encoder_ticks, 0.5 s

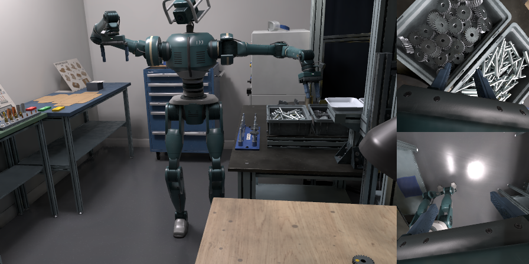R joints -1 108 31 117 -60 107 -144, 309 -368 1227, 0 0 -100, 0 -100 0, 110. L joints 104 108 -105 94 -96 66 12, 344 641 1014, 38 12 -92, 40 -91 5, 49. Torso joints 461. Base. Camera 2158 184 1410, -95 -7 -30, -6 100 -4
2037,3272,2398,3374,1367,3263,410,110,3231,3274,855,3119,955,2795,2180,49,461,0,0,2048

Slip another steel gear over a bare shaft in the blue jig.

2037,3272,2398,3373,1367,3263,410,110,3313,3251,779,2786,1192,2783,1567,49,461,0,0,2048
